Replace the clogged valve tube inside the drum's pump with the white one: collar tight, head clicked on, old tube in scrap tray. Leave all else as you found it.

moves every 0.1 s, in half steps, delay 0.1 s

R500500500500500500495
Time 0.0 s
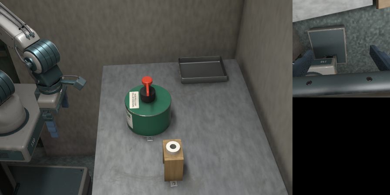C542 R430684428500600499494499400110e362599477

R514500515500510500500
R537500535500526500493
R561500558501542502500
R574502571501552502494
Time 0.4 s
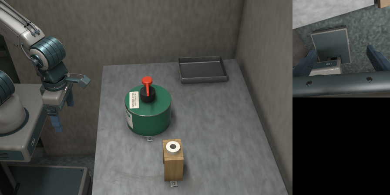C542 R439684435499600500473500404092e364599477

R582502578500556500500
R583502580500558500493
R584502579500558500500
R584502579502558499494
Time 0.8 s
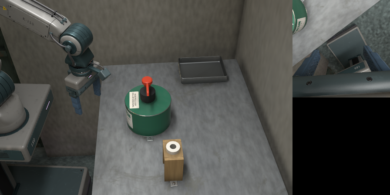C542 R456684451499600500438499421079e374600475

R583502580502558499500
R583502580500558500493
R583502580500558500500
R584502579499558498493
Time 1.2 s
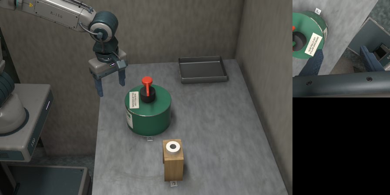C542 R470684466499600500415499448072e386603475

R580502577499558498500
R580502577500558500497
R572502568500550500500
R556502554500540500500
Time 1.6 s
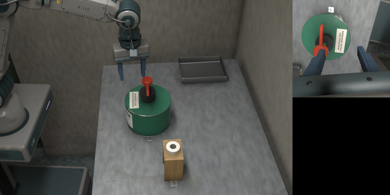C542 R486685481499600500401499484062e400608478

R535500532501526497500
R514500515
hold
R499500498500500500500
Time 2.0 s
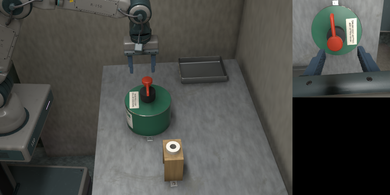C542 R491685485500600500400500495062e404610480

R500500500
hold
R502504499
R511520498
R518538498
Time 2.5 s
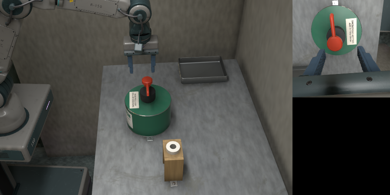C542 R491685485500600500400500495062e405611480

R521550499
R516548499
R509544499
R503536501
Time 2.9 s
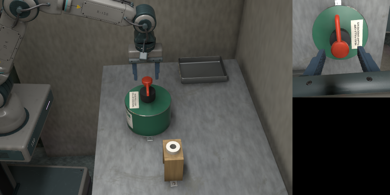C542 R495696485500600500400500495062e410614480

R500522500
hold
hold
R500498500500500500460
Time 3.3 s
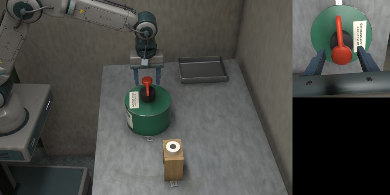C542 R495699485500600500400500495062e411614480

R500498500500500500460
R500500500500500500460
R500500500500500500490
R500500500500500500490
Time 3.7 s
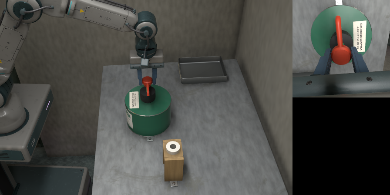C542 R495698485500600500400500495036e411614480

R500500500500500500490
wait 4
R500488500
R500476500
R500462500
R498446497
R487454473
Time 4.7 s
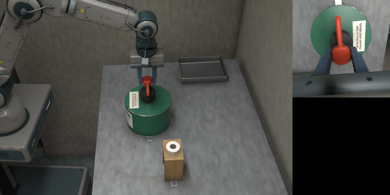C542 R495694485500600500400500495036e409613480

R478488443501500502500
R466510415
R458520398
R455530393
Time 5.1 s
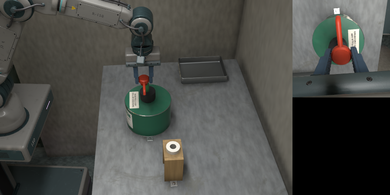C542 R489692470500600500400500495036e404610475

R456536395
R456546400
R462560408
R470580424
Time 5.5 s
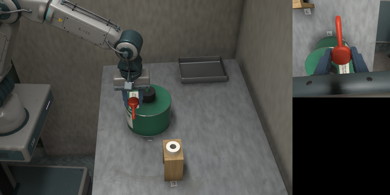C542 R481700452500600500400500495036e401609470

R476598441
R484610465e534524471
R491614482e542530473
R498612494e547534477
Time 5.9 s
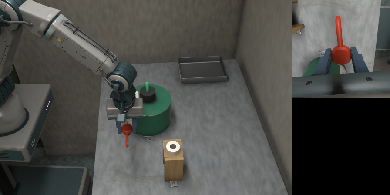C542 R477720441499600500400499495036e408614464

R499602498
R500582500
R500560500
R500544500
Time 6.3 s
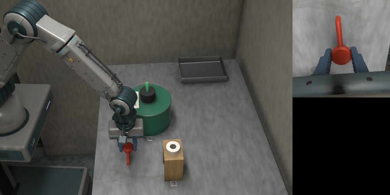C542 R477739441499600500400499495036e416620461

R498536501
R500522500
hold
R500506500
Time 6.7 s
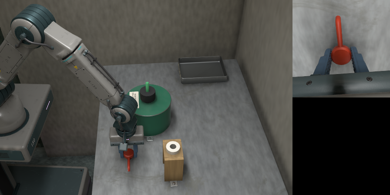C542 R476744441500600500400500495036e419622460

hold
hold
R500506500500500500522
hold
hold
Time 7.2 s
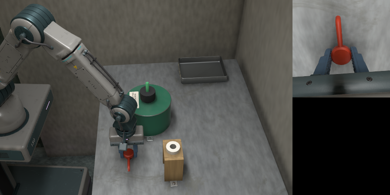C542 R476744441500600500400500495036e418622460

hold
hold
hold
hold
hold
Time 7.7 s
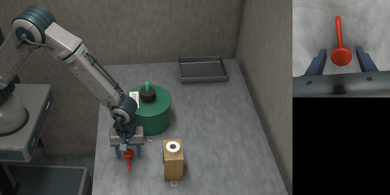C542 R476745441500600500400500495058e419623460

R500480500500502500500
R500450500500504500500
R500416500500512500503
R500394500500522500500
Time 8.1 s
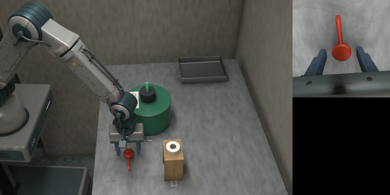C542 R476734441500600500400500501061e415619462

R503386505500530500503
R506384513500534500500
R510388527501536502503
R519396545501538502500
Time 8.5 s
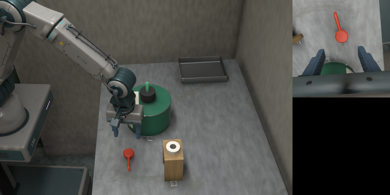C542 R477713443500600500402500521067e405611468

R527412564499540503503
R533428581498540501500
R538444592500536500500
R541458600500534500500
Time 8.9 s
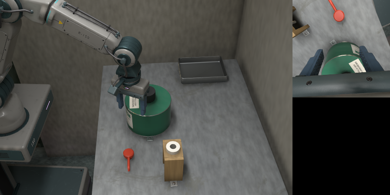C542 R485697461500600500413500549070e403610475

R543470603500532500505
R544474605500532500500
R539494594500534500500
R531530573500536500500
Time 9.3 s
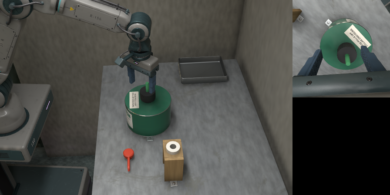C542 R493693481500600500427500568075e407612483

R519568545500536500500e534520516
R510588520500532500500
R502586503500524500500
R500572500
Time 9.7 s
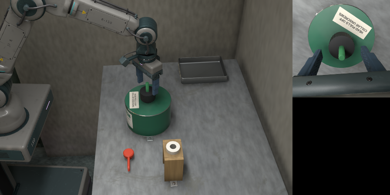C542 R495708485499600500441500580075e414616486

R497544499502504499500
R499520498
hold
R500500500
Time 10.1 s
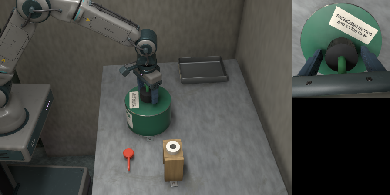C542 R495714485500600500442499582075e415617486

R500500500500500500460
R499500498500500500460
R500498500500500500460
R501500497500500500490
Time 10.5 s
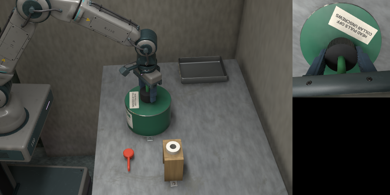C542 R495714485500600501442499582054e415617486

R501500497500500500490
R502500499500500500490
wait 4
R501498497499456498500
R501498497499412498500
R501496497499388498500
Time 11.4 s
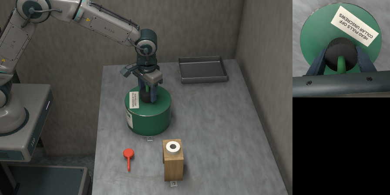C542 R495714485499600500416499554054e415617484

R501496497499386498500
R501496497501386497500
R501494497502386499500
R502494496502386499500
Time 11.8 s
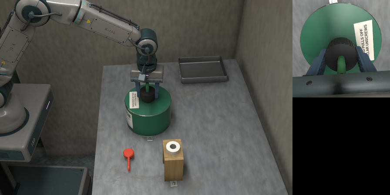C542 R494714485499600499402499479054e416617480

R502494496502384499500e499500465
R502492496502384499500
R502492496502386499500
R502492496503386501500
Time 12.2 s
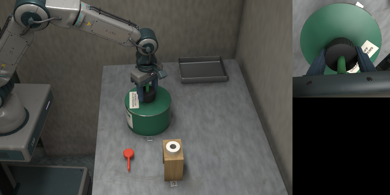C542 R494714485500600499446499416054e416618474

R503492498503386501500
R503490498503384501500
R503490498503386501500
R503490498504386502500e503510460
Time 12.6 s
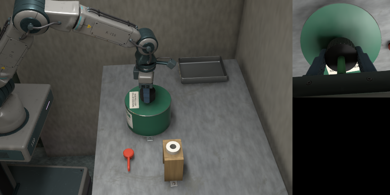C542 R494714485501600499512499401054e416618469

R502490496504386502500
R502490496504384502500
R501490497504384502500
R501490497502386503500
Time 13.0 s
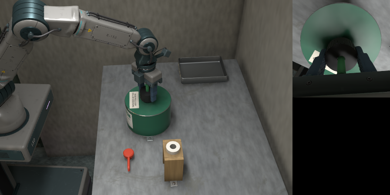C542 R495714485501600499579498439054e417620462

R501490497502386503500
R501490497502386503500
R501492497502386503500e511522457
R501492497500386504500
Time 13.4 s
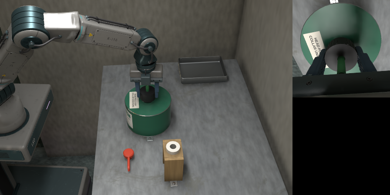C542 R495713485502600500597499523054e417623455

R501492497500384504500
R501492497499384503500
R501492497499386503500
R501492497499386503500
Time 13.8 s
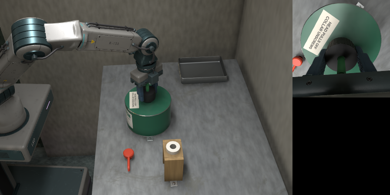C542 R495713485501600500552499585054e419627448

R500492496499392503500e512528466
R500492496498428501500e508522476
Re505510490
hold
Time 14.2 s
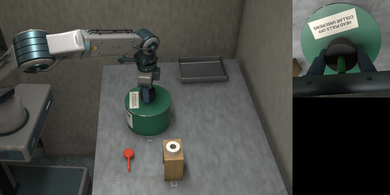C542 R495713485501600501513499599054e421631443

R500492496498500501500
hold
R500492496498500501515
hold
hold
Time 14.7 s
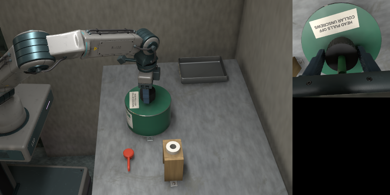C542 R495712484500600500513500599069e420631443

hold
R501500502500526500500
R500500500500570500500
R500500500498604501500
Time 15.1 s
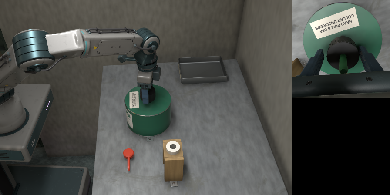C542 R495712484500600500542500591069e420629445

R499502503498618501500
R501502502500620500500
R500502500500620500500
R499500498500620500500
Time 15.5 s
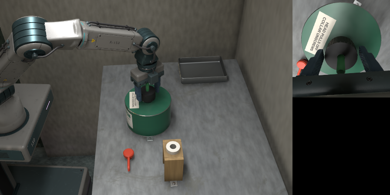C542 R495713485500600500592500540069e419625453

R500500500498620501500e495484532
R498500501498620501500
R500502500498620501500
R500502500500620500500
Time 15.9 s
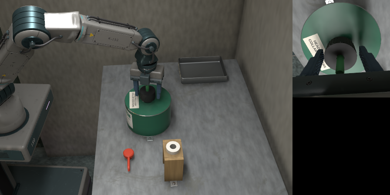C542 R495713485500600500591500459069e417621460

R500500500500618500500
R500500500500618500500
R500500500498620501500
R500500500498620501500
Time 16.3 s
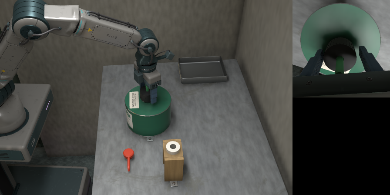C542 R495713485500600500531500405069e416619467

R500500500498620501500e497494525
R500498500500620500500
R500500500500620500500
R501500502500620500500
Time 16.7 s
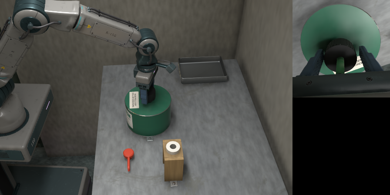C542 R495713485500600500442500419069e416618472

R499500503498620501500
R500500500498620501500
R500500500498620501500
R500500500500594500500
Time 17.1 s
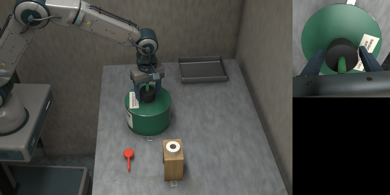C542 R495713485500600500401500488069e416617479

R499498498500550500500
hold
hold
R500500500500500500460
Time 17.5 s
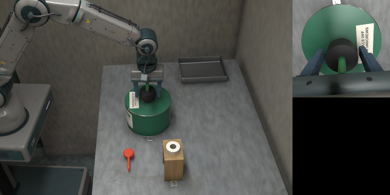C542 R495713485500600500400500500069e415617480

R500500500500500500460
R500500500500500500460
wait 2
R503500501499500498460
R503500501499500498490
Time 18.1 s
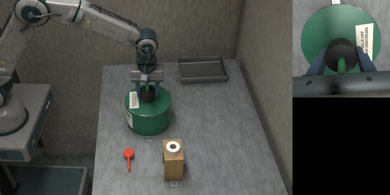C542 R494713485499600500400499500055e415617480

R503500501499500498490
R503500501501474497490
R503498501502430499500
R502498499502396499500e499502469
R502498499502382499500
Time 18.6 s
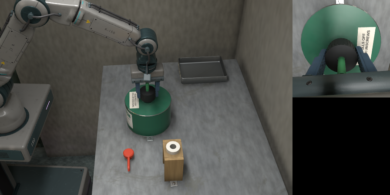C542 R495713485499600500408499462055e416617477

R500496500502380499500
R500496500502380499500
R500496500502380499500
R500494500503380501500
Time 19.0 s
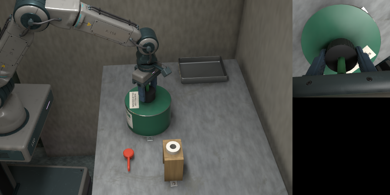C542 R495713485500600499457499410055e416618472

R499494498503380501500e501506461
R499494498503380501500
R499492498503380501500
R499492498503380501500
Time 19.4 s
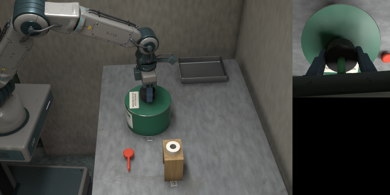C542 R495713485500600499538499407055e416619466

R498492497503380501500
R500492496501380502500
R500492496502380503500
R500492496502380503500e508518457
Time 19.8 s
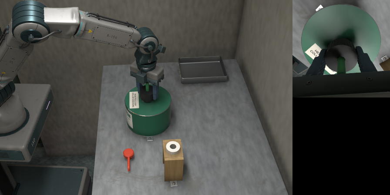C542 R495713485501600499597499476055e417621459

R500492496502380503500e509522456
R501492494501380502500e509522459
R501492494499380503500e510524460
R501492494499380503500
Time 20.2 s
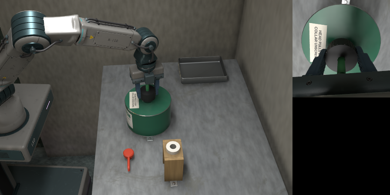C542 R494713485501600500588499547055e418625451

R501492494499380503500
R503492493499380503500
R504492495500404500500
R504492495500450500500
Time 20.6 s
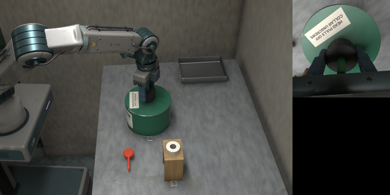C542 R494713485500600500520500598055e420630444

hold
hold
R504492495500500500514
hold
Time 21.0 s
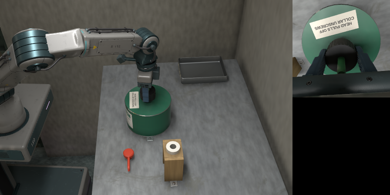C542 R494713485500600500513500599058e420630444

hold
hold
R498502501498508501500
R498502501498546501500
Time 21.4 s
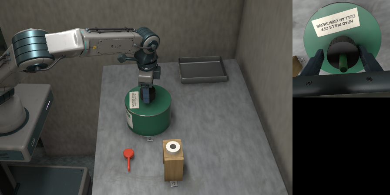C542 R495712484500600500513500599069e420630444

R499502503500590500500
R499500503500614500500
R500500500500620500500e493478533
R502502499498620501500
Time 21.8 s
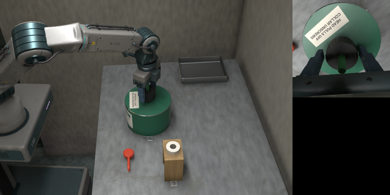C542 R495712485500600500575500566069e419626450

R500502500498620501500
R500500500498620501500
R498500501499620498500
R500502500499620498500
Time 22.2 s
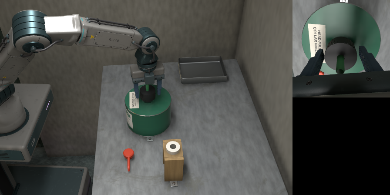C542 R495712485500600500600500500069e418622458

R500502500500620500500
R500500500500620500500e499492527
R500500500500620500500
R500500500500620500500
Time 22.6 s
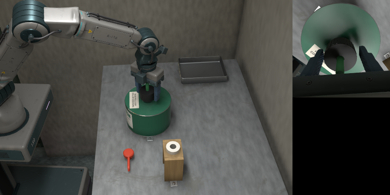C542 R495713485500600500559500419069e416620464

R500500500498620501500
R500500500498620501500
R500500500500618500500
R500500500500618500500
